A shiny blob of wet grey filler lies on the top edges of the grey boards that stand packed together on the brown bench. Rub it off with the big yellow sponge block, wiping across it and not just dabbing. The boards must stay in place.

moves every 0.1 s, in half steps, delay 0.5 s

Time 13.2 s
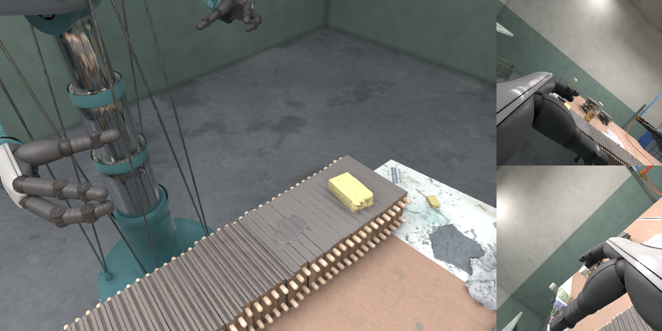C540 R450568337599502517517497402096t515488623i521606624m504606625e351523373 L476579466463507407408512537096t515512623i521394624m504394625e424535545

hold
R500504500 L500504500
R500516500e500516500 L500516500e509512508
R500532500e499534502 L500532500e513526513
R500548500e502546501 L500548500e515538510
R500556500e507550500 L500556500e517542500
R500554500e506548502 L500554500e513542499
R500544500e502544501 L500544500e509540504
R500540500e500540500 L500540500e507538507
R500540500e500540500 L500542500e507538507
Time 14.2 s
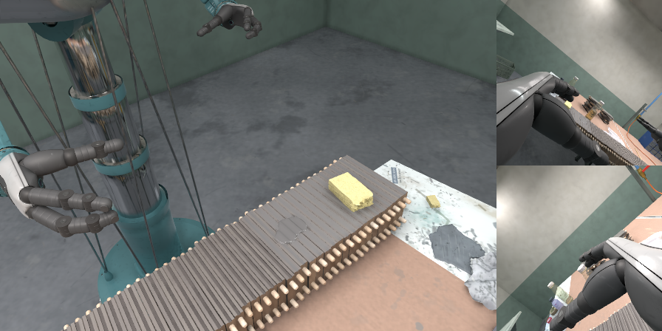C540 R450573337598502517517497402096t515488623i521606624m504606625e352526373 L476584466463507407408512537096t515512623i521394624m504394625e426538546

R500542500e500542500 L500542500e508540506
R500540500e499542502 L500538500e508538510
R500530500e493538503 L502528501e505534518
L500514500e507518514
R500502500 L500504500
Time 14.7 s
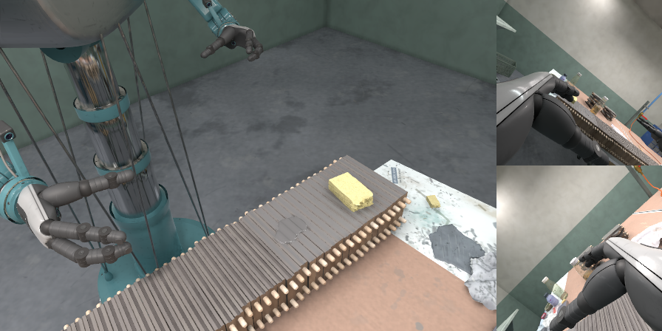C540 R450586337599502517517497402096t515488623i521606624m504606625e353539373 L475596466463507407408512537096t515512623i521394624m504394625e429548547

hold
hold
hold
R516500508488494507500t500502501i500498501m500498500
R535498519475488512500t500507501i500493501m500492500
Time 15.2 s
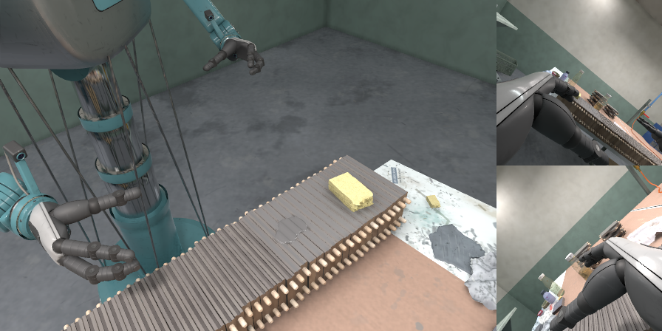C540 R450593337598502517517497402096t515488623i521606624m504606625e352548373 L476603466463507407408512537096t515512623i521394624m504394625e431557550

R555496530461482519500t500511501i500489501m500488500
R566496538451478522500t500512501i500487500m500488500
R573496542447474525500t500503500i500499500m500499500
R574496540446474526500t500513501i500494501m500497500
R574496540444474525500t500503500i500497500m500496500
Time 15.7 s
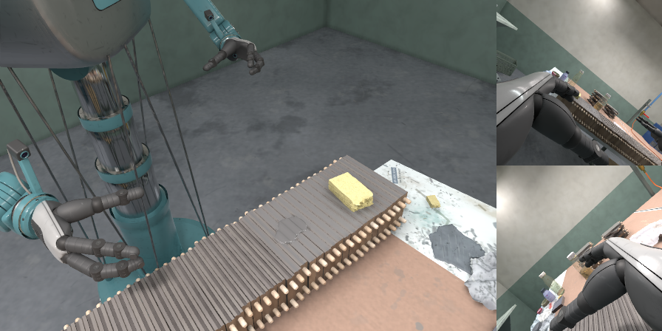C540 R452593338598506520520492402096t515489623i521604625m504605625e352548373 L476604466463507407408512537096t515512623i521394624m504394625e431557550

R573498542444474525500t500503500i500497500m500495500
R575498543446474526500i500499499m500496500
R575498546446474526500t500509500i500496500m500497500
R575500546446476526500t500500499i500499500m500499500
R575502543446476526500t500504500i500497500m500498500
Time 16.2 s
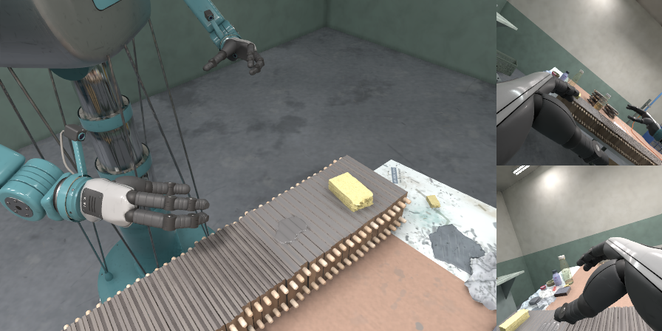C540 R470593349588538530544458421074t515504625i521592626m504594625e358550370 L476604466463507407408512537096t515512623i521394624m504394625e431557550

R575504543447474525500t500495500i500502500m500501500
R575506546447474525500t500497500
R575510546446474526500m500501500
R575512546446476526500
R574514545446476526500
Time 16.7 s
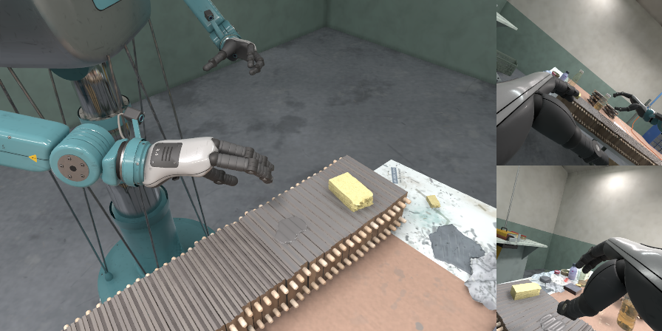C540 R489595360569570520571442460065t515508625i521588626m504589625e370554366 L476604466463507407408512537096t515512623i521394624m504394625e431557550

R572518544448474527500
R571524541448474527500
R570532540447476525500
R560538536451476522500
R549542528457478521500
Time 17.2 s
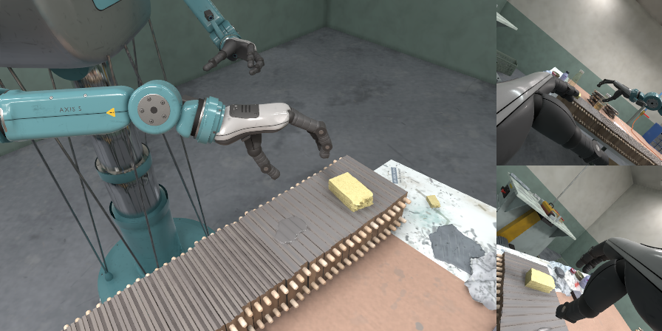C540 R508598371548588494588452506070t515505625i521589626m504589625e391556361 L476604466463507407408512537096t515512623i521394624m504394625e431557550

R532540514467484516500
R516532506476488510500
R504518501487494505500
hold
hold
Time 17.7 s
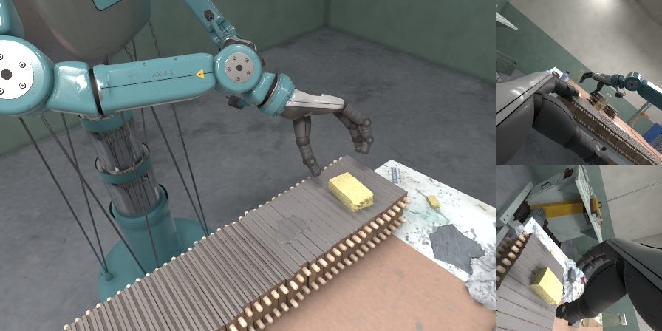C540 R525606379532586461590485542070t515505624i521589626m504589625e419554364 L476604466463507407408512537096t515512623i521394624m504394625e431557550

hold
R502518497t500505500i500496500m500494500
R506536492t500511500i500490500m500489500
R506542492t500512500i500489500m500488500
R506536492t500511500i500489500m500488500
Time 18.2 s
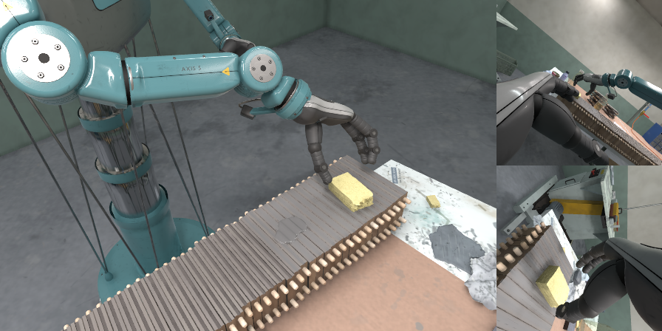C540 R528611380530582450587498549070t515505624i521589626m504589625e428552369 L476604466463507407408512537096t515512623i521394624m504394625e431557550

R504526493t500510500i500490500m500495500
R502514497t500502500i500494500m500495500
R500506500t500503500i500496500m500496500
Rt500501500m500499500
Rt501506499i500495499m500498499
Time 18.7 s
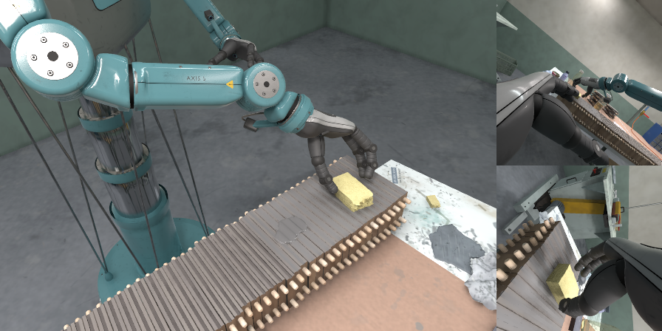C540 R529618379529582450587498549049t515515625i521580626m504579625e430553372 L476604466463507407408512537096t515512623i521394624m504394625e431557550

Rt501510498i500492498m500497499
Rt501511498i500491498m500496499
Ri500494499
Rt500505500
R492494497t500501500i500498500
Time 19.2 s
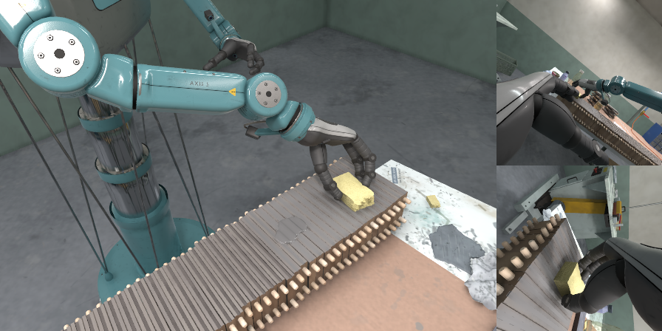C540 R530621378530582451587498549037t515520625i521572626m504572625e431553374 L476604466463507407408512537096t515512623i521394624m504394625e431557550

R478480493m500499500
R451474486t501500500m500498500
R421476481i500499500
R400488476t500501500m500499500
R397498474500502500500t500501500
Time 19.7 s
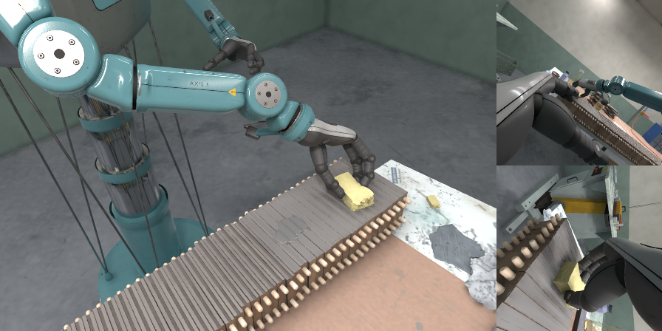C540 R530621378530582451587498549026t515527624i521566625m504569625e431553374 L476604466463507407408512537096t515512623i521394624m504394625e431557550

R411510478t500501500
R436518484t500501500
R463518490i500499500
Rt500501500
R497504501
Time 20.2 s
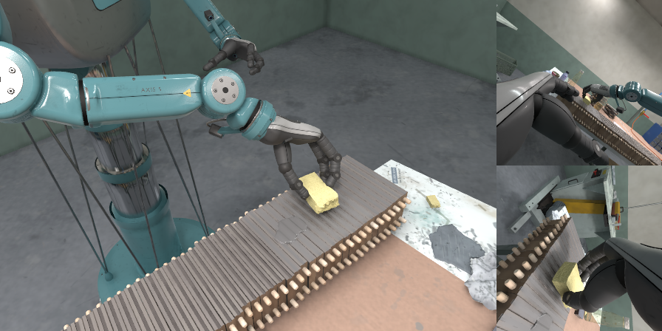C540 R512616374530582451587498549029t515524624i521567625m504568625e415554363 L476604466463507407408512537096t515512623i521394624m504394625e431557550

hold
hold
R500500500
R500502500
R502508497
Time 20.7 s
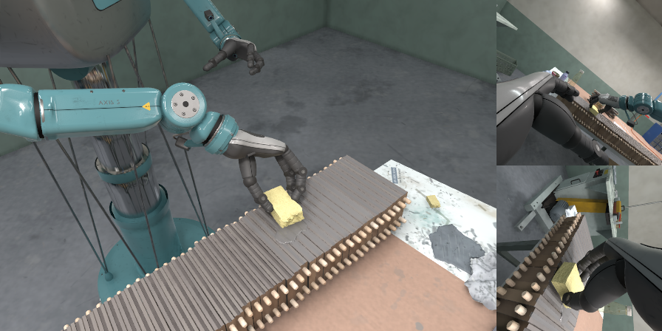C540 R500619371529582450588498548030t515523625i521568625m504568625e402555358 L476604466463507407408512537096t515512623i521394624m504394625e431557550

R504514493
R513512485
R521506473
R531504458
R535502451
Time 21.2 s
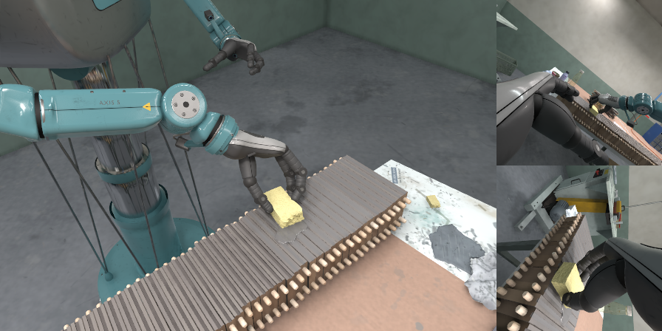C540 R500620371529582450588498548030t515523625i521568625m504568625e402555359 L476604466463507407408512537096t515512623i521394624m504394625e431557550

R536502450
R531502454
R517502461
R499500473
R479502495
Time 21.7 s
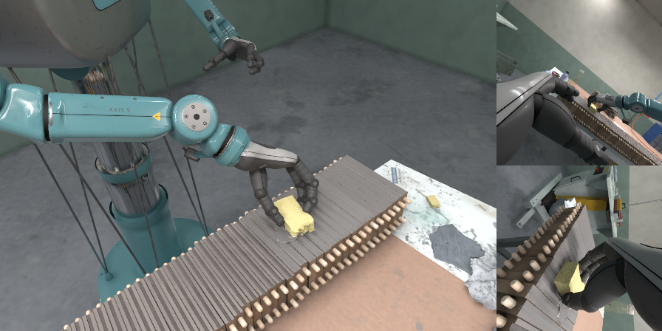C540 R506621363529582450588498548030t515523625i521567625m504568625e408553357 L476604466463507407408512537096t515512623i521394624m504394625e431557550

R466502515
R459502535
R460502548e464512507
R461502554
R464502546
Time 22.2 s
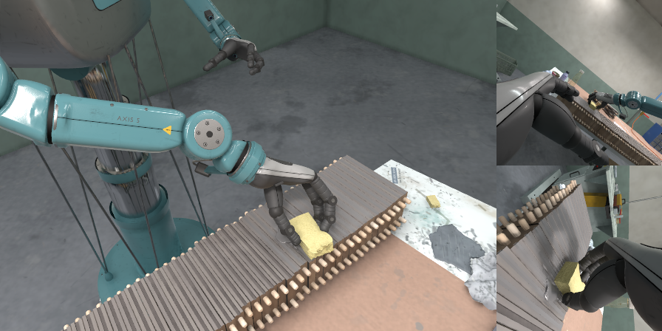C540 R509621355529582450588498548030t515523625i521567625m504569625e411550354 L476604466463507407408512537096t515512623i521394624m504394625e431557550

R467502528
R474502509
R490502483
R506502463
R524502451
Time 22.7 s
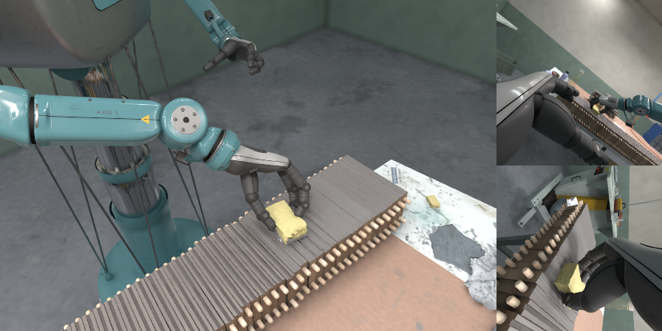C540 R499621365529582450588498548030t514523625i521567625m504569625e401553356 L476604466463507407408512537096t515512623i521394624m504394625e431557550

R533502447
R536502447
R531502454
R523500465
R515500478
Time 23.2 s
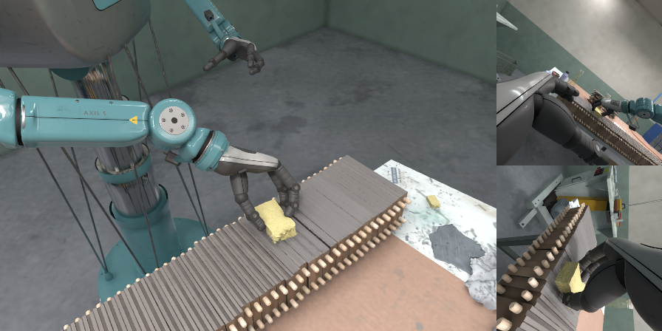C540 R497621362529582451588498548031t515523625i521569626m504569625e399552354 L476604467463507407408512537096t515512623i521394624m504394625e431557550

R508502488
R501502496
hold
hold
hold
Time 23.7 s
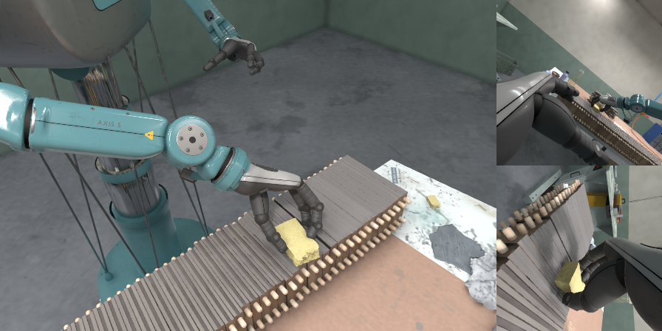C540 R504621351529582450588498548032t515523625i521570626m504569625e407548351 L476604466463507407408512537096t515512623i521394624m504394625e431557550

R509488511
R522476525
R542472545
R557478562
R563486571
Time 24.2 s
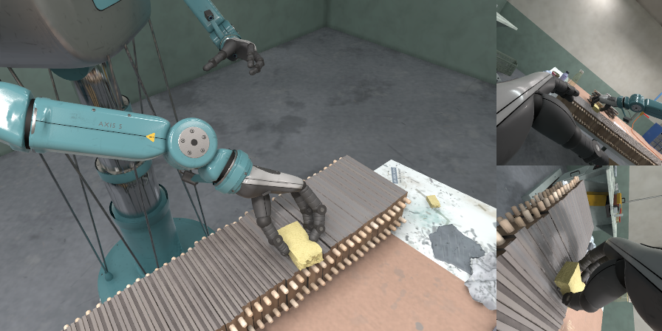C540 R505621350529582450588498548031t515523625i521568626m504569625e408548350 L476604466463507407408512537096t515512623i521394624m504394625e431557550

R565496572
R566506571
R561514567
R546520553
R528522533
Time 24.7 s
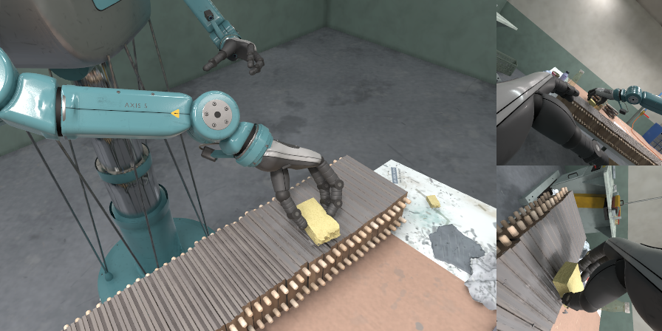C540 R514616361529582450588498548031t515523625i521568626m504569625e414549354 L476604466463507407408512537096t515512623i521394624m504394625e431557550

R512514515
R502506504
hold
hold
hold
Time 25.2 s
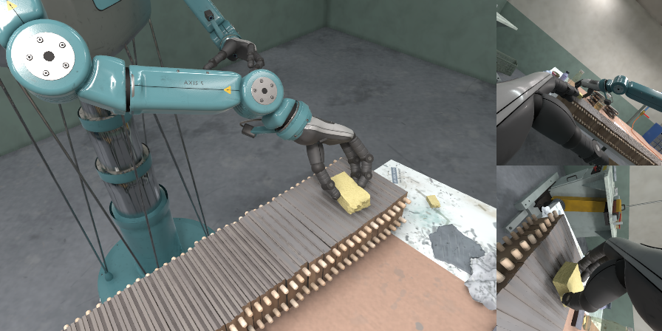C540 R529620378529582450588498548031t515523625i521568626m504569625e430552372 L476604466463507407408512537096t515512623i521394624m504394625e431557550

hold
hold
hold
hold
Rt500498500i500503501m500504501
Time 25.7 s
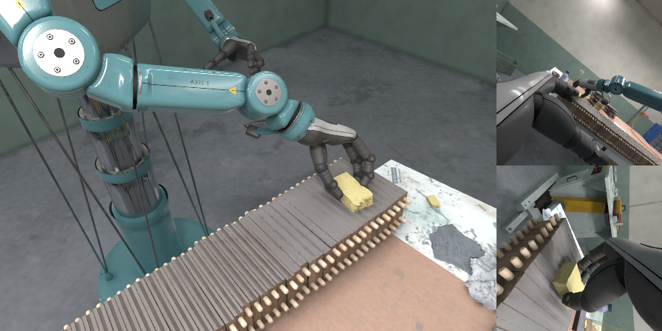C540 R530621378529582450588498548031t515523625i521568626m504569625e431552373 L476604466463507407408512537096t515512623i521394624m504394625e431557550

Rt500484502i500518503m500518503
Rt501473500i500529500m500533501
Rt501471498i500530498m500528500
Rt500479496i500521496m500520497
Ri500511497m500509498
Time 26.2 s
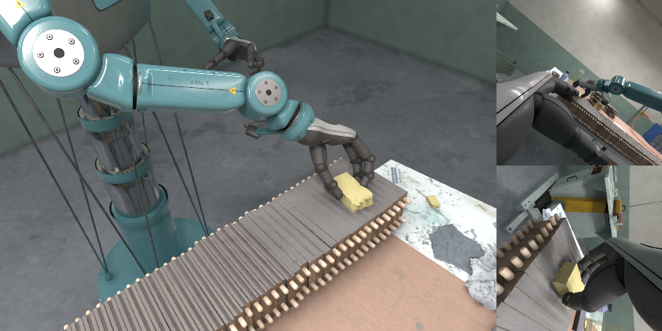C540 R530621378529582450588498548031t515522625i521568626m504569625e431552373 L476604466463507407408512537096t515512623i521394624m504394625e431557550

Rt500495499m500505499
hold
hold
hold
hold
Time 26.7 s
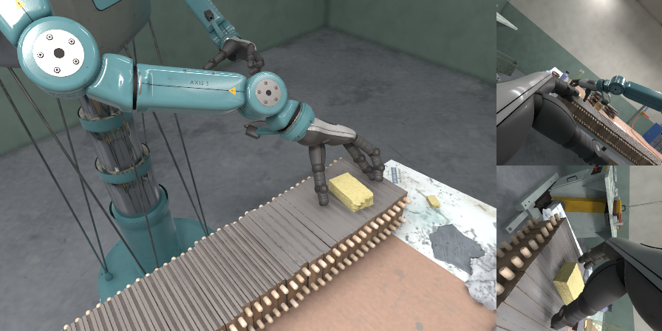C540 R530621378529582450588498548096t515491624i521603625m504603626e431552373 L476604466463507407408512537096t515512623i521394624m504394625e431557550

hold
hold
R500498500
R502490501
R501480503
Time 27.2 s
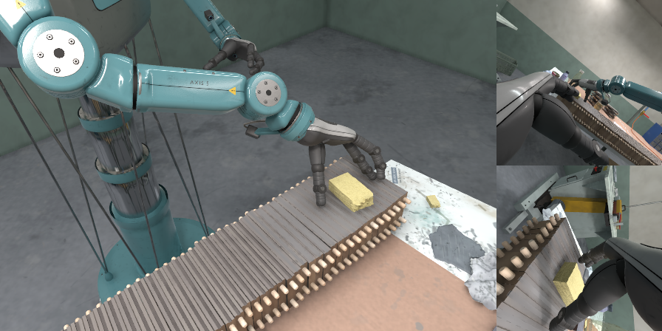C540 R530621378529582450588498548096t515488623i521602625m504606625e431552373 L476604466463507407408512537096t515512623i521394624m504394625e431557550

R500458507497500498500
R498436511495500497500
R500422517495500497500
R502422526494500498500
R504432529494500498500
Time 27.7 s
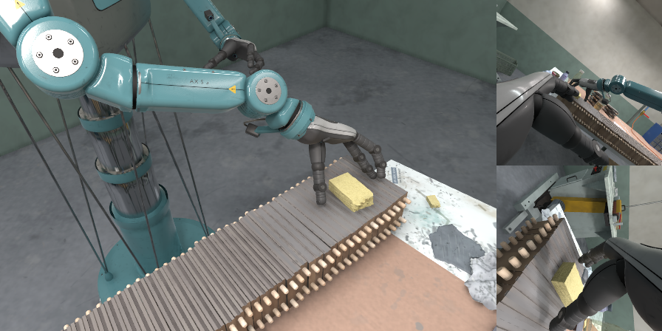C540 R530618378529582450588498548096t515488623i521602625m504606625e431552372 L476604466463507407408512537096t515512623i521394624m504394625e431557550

R506446531497500498500e511492498
R504466522497500498500
hold
R501498503
hold
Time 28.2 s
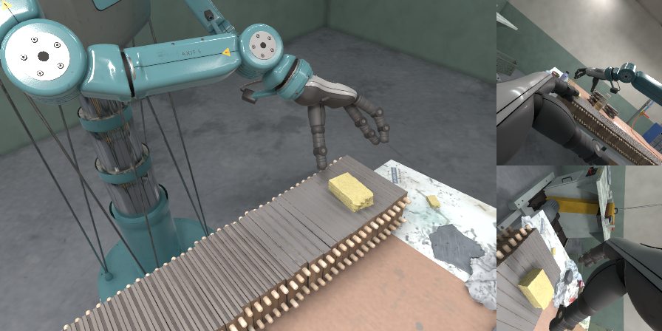C540 R530602383531579447587498548096t515488623i521602625m504606625e429551368 L476604466463507407408512537096t515512623i521394624m504394625e431557550

hold
hold
hold
hold
hold
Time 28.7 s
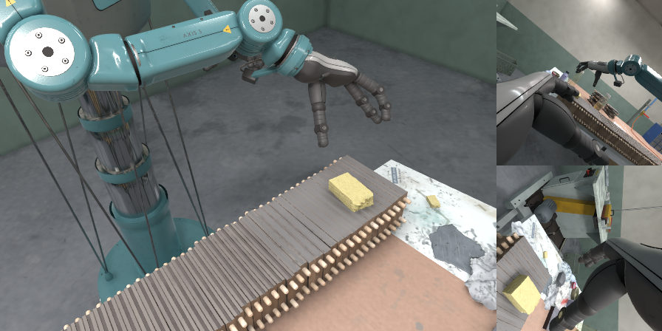C540 R531596386532577445587498548096t515488623i521602625m504606625e430551368 L476604466463507407408512537096t515512623i521394624m504394625e431557550

hold
hold
hold
hold
hold
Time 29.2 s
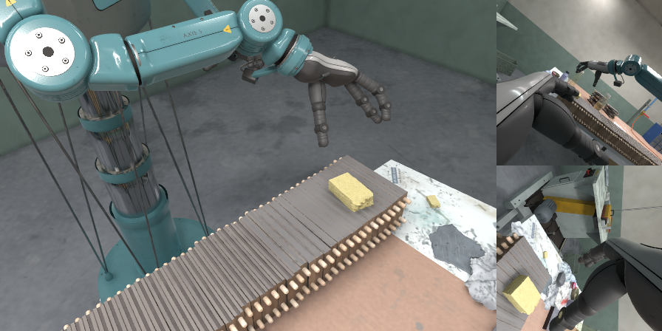C540 R531596386532577445587498548096t515488623i521602625m504606625e430551368 L476604466463507407408512537096t515512623i521394624m504394625e431557550

hold
hold
hold
hold
hold
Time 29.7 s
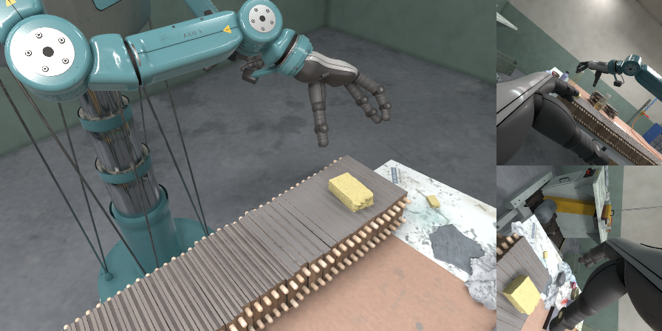C540 R531596386532577445587498548096t515488623i521602625m504606625e430551368 L476604466463507407408512537096t515512623i521394624m504394625e431557550

hold
hold
hold
hold
hold
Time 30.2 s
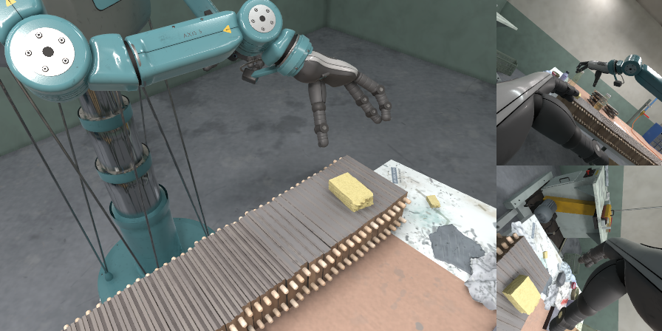C540 R531596386532577445587498548096t515488623i521602625m504606625e430551368 L476604466463507407408512537096t515512623i521394624m504394625e431557550

done
